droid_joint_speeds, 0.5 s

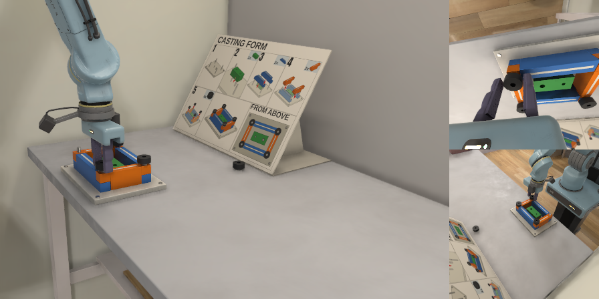R joints 0 23 2 136 -7 24 -6, 404 10 71, 0 0 -100, -6 100 0, 36. Torso joints 500. Camera 87 -837 390, 57 76 -31, 81 -59 4

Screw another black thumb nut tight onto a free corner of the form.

[0.57, 0.00, 0.59, 0.08, -0.64, 0.01, -1.66, 0.50, 0.000]
